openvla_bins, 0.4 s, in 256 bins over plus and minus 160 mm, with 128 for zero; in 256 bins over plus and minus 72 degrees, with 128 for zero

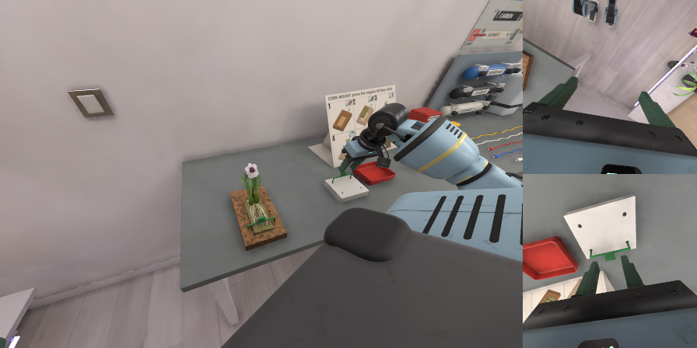R 311 -23 626, -9 57 81, -95 20 -25, 40. L -259 162 102, 0 77 64, -77 41 -49, 110. Base. Head -40 40. Camera 474, 0 -77 -64

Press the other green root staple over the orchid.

126 138 138 128 129 129 78 128 128 128 128 128 128 255 128 128 128 128 128
